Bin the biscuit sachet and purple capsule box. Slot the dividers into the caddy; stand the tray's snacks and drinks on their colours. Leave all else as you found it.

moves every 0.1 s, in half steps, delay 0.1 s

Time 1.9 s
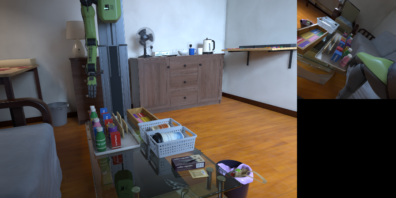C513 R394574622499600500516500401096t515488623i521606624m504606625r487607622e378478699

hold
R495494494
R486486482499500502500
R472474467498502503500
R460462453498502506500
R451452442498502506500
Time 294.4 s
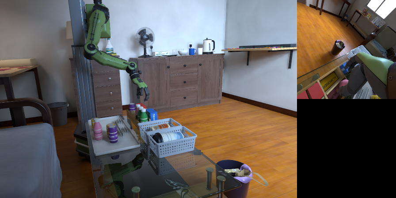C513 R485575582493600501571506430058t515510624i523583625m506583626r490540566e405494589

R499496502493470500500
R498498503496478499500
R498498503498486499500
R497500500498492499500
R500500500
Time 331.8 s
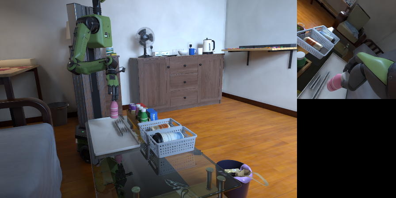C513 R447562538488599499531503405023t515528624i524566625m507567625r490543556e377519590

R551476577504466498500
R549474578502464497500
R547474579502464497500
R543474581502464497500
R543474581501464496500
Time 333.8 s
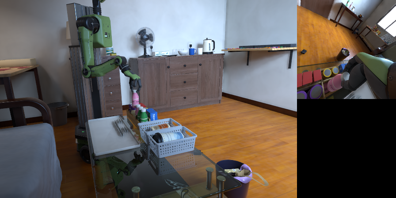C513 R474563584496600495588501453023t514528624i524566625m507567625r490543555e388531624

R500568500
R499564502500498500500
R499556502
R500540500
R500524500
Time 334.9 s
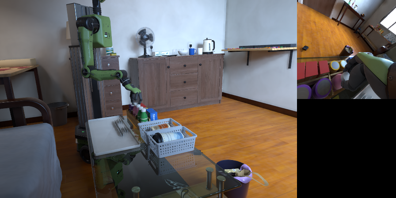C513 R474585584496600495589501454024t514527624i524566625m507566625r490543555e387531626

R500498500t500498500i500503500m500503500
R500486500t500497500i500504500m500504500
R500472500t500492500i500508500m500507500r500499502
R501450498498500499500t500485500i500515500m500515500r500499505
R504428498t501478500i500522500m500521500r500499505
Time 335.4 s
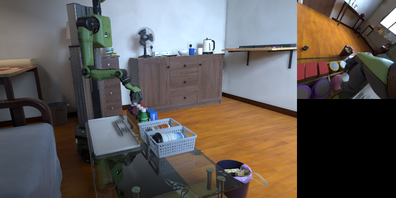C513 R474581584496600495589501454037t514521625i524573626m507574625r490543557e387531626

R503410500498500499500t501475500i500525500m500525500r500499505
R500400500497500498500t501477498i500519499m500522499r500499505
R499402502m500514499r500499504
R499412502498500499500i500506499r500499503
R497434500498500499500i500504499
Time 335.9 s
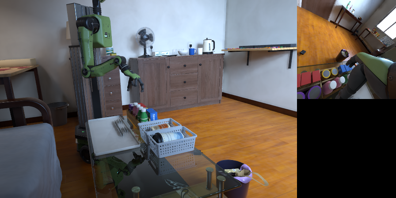C513 R474556584498600492589498454096t515489623i524602625m507605625r490541565e389531623

R497456500
R499478502500500500500
hold
hold
hold
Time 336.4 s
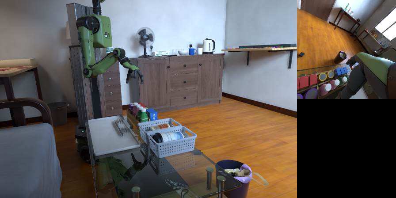C513 R474547584498600491589498454096t515488623i524606624m507606625r490540566e391531622

R500500500
hold
hold
hold
hold
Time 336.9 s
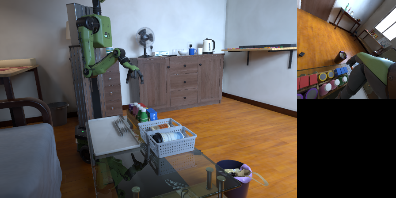C513 R474548584498600491589498454096t515488623i524606624m507606625r490540566e391531622

hold
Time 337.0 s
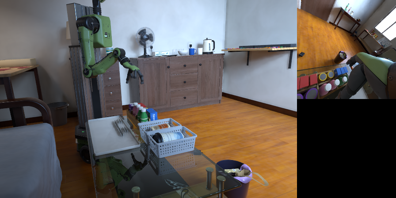C513 R474547584498600491589498454096t515488623i524606624m507606625r490540566e391531622

hold
hold
hold
hold
hold
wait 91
done
